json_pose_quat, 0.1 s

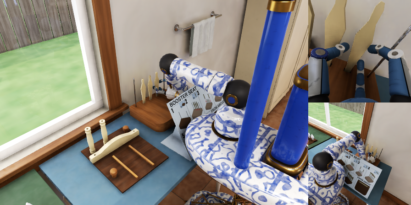R 626 -171 128, 100 0 1, 1 -100 -10, 43, tips 0 -33 147, 22 16 145, -22 16 145. Base. Camera -248 779 867, 58 -60 -55, -73 -68 -3
{"arm": {"position": [0.626, -0.171, 0.128], "rotation": [0.037, -0.703, 0.033, -0.709], "gripper": 0.043, "thumb": [0.000, -0.033, 0.147], "index": [0.022, 0.016, 0.145], "middle": [-0.022, 0.016, 0.145]}, "base": [0.000, 0.000, 0.000]}

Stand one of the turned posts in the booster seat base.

{"arm": {"position": [0.626, -0.171, 0.129], "gripper": 0.049, "index": [0.028, 0.017, 0.146], "middle": [-0.028, 0.017, 0.146]}}
